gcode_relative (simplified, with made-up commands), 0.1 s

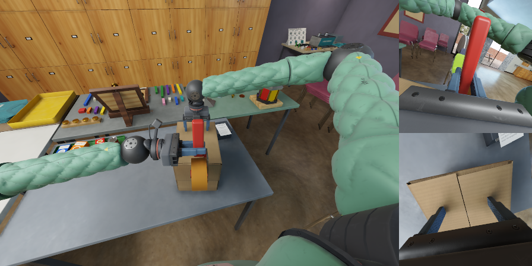R 693 -189 246, 0 0 -100, -27 -96 0, 98. L 441 -130 390, -27 -96 0, -95 26 17, 22. Base. Camera 141 -26 751, 70 -22 -68, -31 -95 0

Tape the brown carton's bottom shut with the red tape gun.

T1 G91 G1 X0.0 Y0.0 Z0.0 A0.0 B0.0 C0.0 S99.4
T2 G91 G1 X7.8 Y-1.4 Z0.3 A0.0 B0.0 C0.0 S0.0
